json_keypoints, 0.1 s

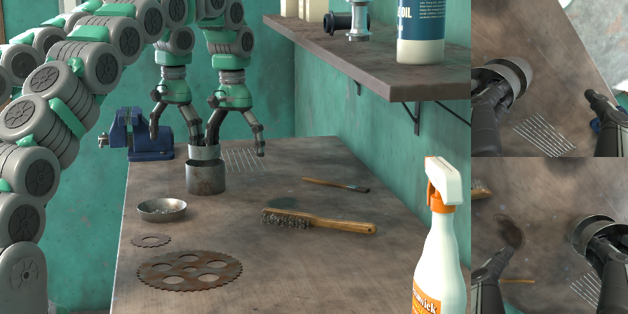R 740 -210 996, 0 -3 -100, 1 100 -3, 112, tips 0 -65 145, 12 64 147, -12 64 146. L 742 -31 996, 0 4 -100, 2 100 4, 112, tips 0 65 145, 12 -64 146, -12 -64 147. Camera -682 -1196 1423, 80 55 -25, 57 -82 -2
{"right": {"points": [740.6, -206.3, 1116.0, 739.3, -276.0, 998.2, 741.0, -144.3, 993.9], "thumb": [0.0, -65.1, 145.4], "index": [11.5, 63.6, 146.9], "middle": [-11.5, 64.0, 146.2]}, "left": {"points": [742.3, -35.4, 1115.9, 743.3, 34.7, 998.3, 740.8, -97.0, 993.7], "thumb": [0.0, 64.8, 145.4], "index": [11.5, -64.3, 146.5], "middle": [-11.5, -64.0, 146.8]}}

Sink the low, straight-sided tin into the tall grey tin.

{"right": {"points": [740.9, -208.3, 1102.2, 739.7, -270.6, 984.3, 741.6, -154.3, 980.3], "index": [11.5, 57.6, 148.4], "middle": [-11.5, 54.2, 147.7]}, "left": {"points": [743.5, -32.7, 1102.0, 744.4, 30.2, 984.2, 742.5, -86.6, 979.9], "index": [11.5, -56.8, 148.4], "middle": [-11.5, -55.1, 148.4]}}
